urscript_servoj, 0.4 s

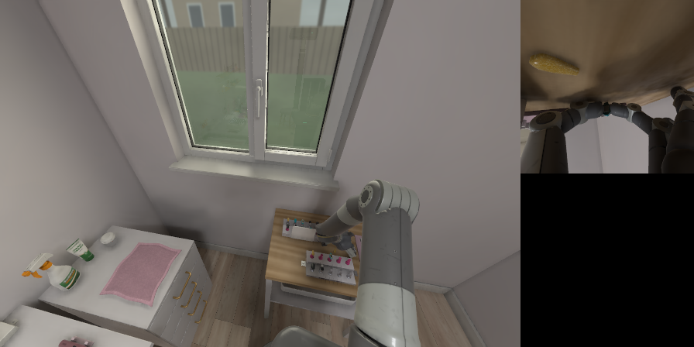R joints 2 59 11 106 -123 57 67, 673 -95 12, 44 -58 -68, 88 43 21, 8, tips 0 -18 158, 30 110 167, 0 14 160, -30 110 168. Torso joints 769. Base. Camera 21 187 891, 74 28 -62, 35 -94 0
servoj([0.0338, 1.0216, 0.1946, 1.8545, -2.1492, 0.9920, 1.1649])
rq_move(241)
set_thumb([0.000, -0.018, 0.158])
set_index([0.030, 0.110, 0.167])
set_middle([0.000, 0.014, 0.160])
set_ring([-0.030, 0.110, 0.168])
set_torso([0.769])
set_base([0.000, 0.000, 0.0000])

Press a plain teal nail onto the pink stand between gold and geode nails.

servoj([0.0331, 1.0240, 0.1944, 1.8551, -2.1544, 0.9930, 1.1724])
rq_move(215)
set_thumb([0.000, -0.028, 0.158])
set_index([0.030, 0.117, 0.163])
set_middle([0.000, 0.023, 0.160])
set_ring([-0.030, 0.117, 0.163])
set_base([0.000, 0.000, -0.0003])
